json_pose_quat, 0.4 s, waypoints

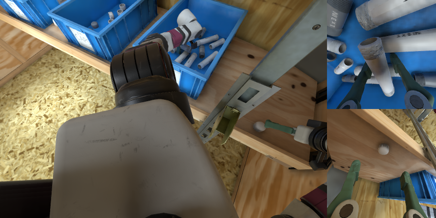R 526 93 136, 20 50 -84, -90 43 4, 100. L 344 687 36, 11 30 -95, -76 -59 -28, 43. Camera 66 60 600, 11 42 -90, 97 -26 0
{"right": {"position": [0.526, 0.093, 0.136], "rotation": [0.227, -0.507, 0.815, 0.167], "gripper": 0.100}, "left": {"position": [0.344, 0.687, 0.036], "rotation": [0.163, -0.890, 0.425, 0.014], "gripper": 0.043}}

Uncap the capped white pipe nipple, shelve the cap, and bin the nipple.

{"left": {"position": [0.343, 0.684, 0.076], "rotation": [0.161, -0.891, 0.424, 0.015]}}
